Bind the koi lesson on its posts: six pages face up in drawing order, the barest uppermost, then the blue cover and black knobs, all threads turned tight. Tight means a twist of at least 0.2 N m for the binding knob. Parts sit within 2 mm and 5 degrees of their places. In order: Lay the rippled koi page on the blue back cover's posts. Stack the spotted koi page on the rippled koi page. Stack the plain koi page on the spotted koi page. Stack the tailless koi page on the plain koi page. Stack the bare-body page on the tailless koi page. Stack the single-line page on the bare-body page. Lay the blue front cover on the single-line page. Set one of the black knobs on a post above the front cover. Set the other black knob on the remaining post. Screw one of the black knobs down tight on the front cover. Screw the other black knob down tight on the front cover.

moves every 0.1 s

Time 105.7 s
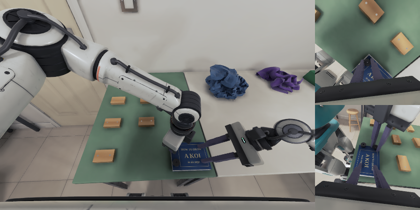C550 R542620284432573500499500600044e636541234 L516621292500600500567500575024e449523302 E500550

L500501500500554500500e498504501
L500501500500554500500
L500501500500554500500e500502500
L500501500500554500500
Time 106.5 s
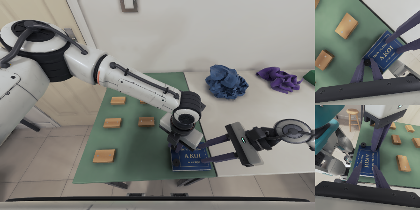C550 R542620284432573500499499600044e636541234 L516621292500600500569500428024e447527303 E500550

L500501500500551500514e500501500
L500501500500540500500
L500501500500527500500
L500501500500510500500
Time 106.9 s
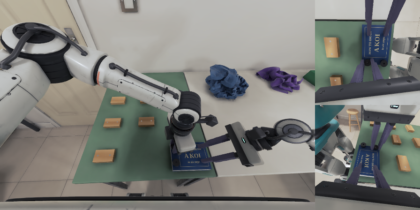C550 R542620284432573500499500600044e636541234 L516621292500600500515500401030e447527303 E500550

L500500500500496500500
L500500500500486500500
L501500501500477500500
L501500501500464500500e501498500
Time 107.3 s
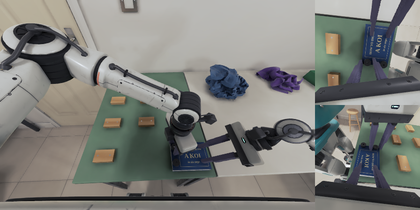C550 R542620284432573500499500600044e636541234 L516621292500600500533500406038e447528303 E500550

L500500500500452500500
L500500500500446500500e502495499
L500501500500445500500
L501500501500446500500e502495499
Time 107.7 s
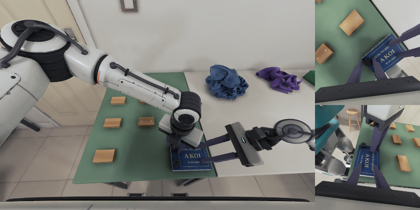C550 R542620284432573500499499600044e636541234 L516621292500600500590500456038e447526303 E500550

L500500500500446500500
L500500500500445500500e502495499
L500500500500445500500
L501500500500445500500e502495499
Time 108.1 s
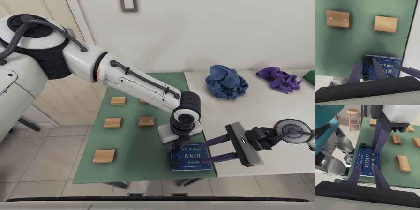C550 R542620284432573500499499600044e636541234 L516621292500600500593500538038e448524302 E500550

L500500500500445500500
L500500501500446500500e504493498
L500501501500446500500
L501500500500445500500
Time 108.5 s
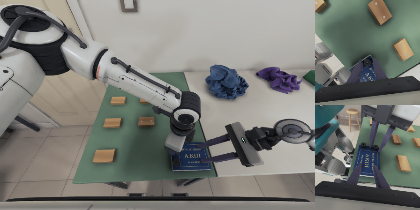C550 R542620284432573500499499600044e636541234 L516621292500600500534500594038e449521302 E500550

L500500500500445500500e503493498
L500500500500446500500
L500500500500446500500e503493498
L500500500499445500500
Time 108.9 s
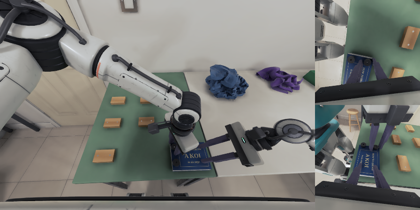C550 R542620284432573500499500600044e636541234 L516621292500600501453500588038e451519301 E500550

L500500500499445500500e505491497
L500501500500445500500
L500500501500446500500
L500500500500446500500e505491496
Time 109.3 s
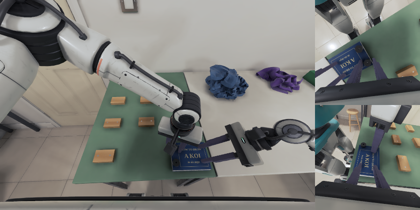C550 R542620285432573500499499600044e636542235 L516621292500600500403500525038e452515300 E500550

L500500501500445500500
L501500500500445500500e507489495
L500500500500447500476
L500500500500455500500
